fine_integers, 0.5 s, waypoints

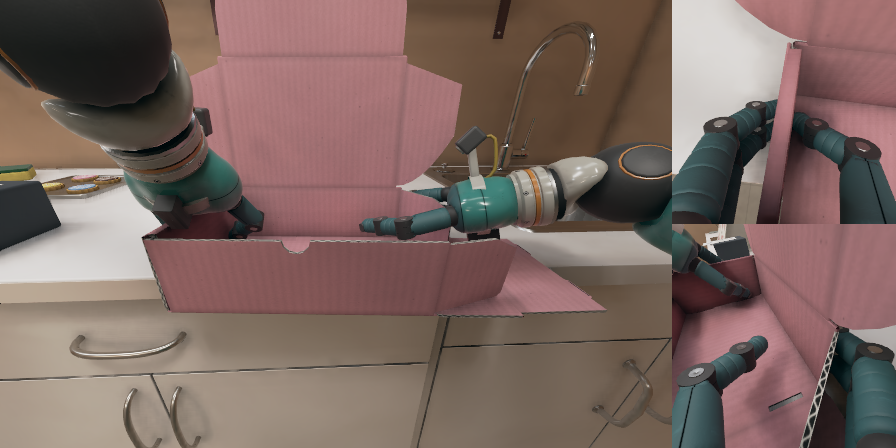R 494 -72 949, 37 88 -29, 91 -41 -7, 36, tips 0 -24 145, 12 28 148, -12 31 148. L 492 128 934, 64 9 -77, 5 -100 -8, 3, tips 0 14 144, 12 -6 147, -12 -7 148. Base. Head -3 24. Camera 200 -4 1072, 92 -4 -40, -5 -100 0
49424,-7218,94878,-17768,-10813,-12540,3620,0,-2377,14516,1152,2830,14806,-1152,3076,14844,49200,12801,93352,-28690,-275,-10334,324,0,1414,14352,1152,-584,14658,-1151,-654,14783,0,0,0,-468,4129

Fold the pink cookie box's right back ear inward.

49300,-6744,94724,-17651,-10901,-12375,1916,0,-2407,14523,1152,1633,14471,-1152,985,14218,49172,12700,92896,-28538,1095,-12094,26,0,765,14052,1151,461,14213,-1151,665,14295,8,-12,-2,-467,4127
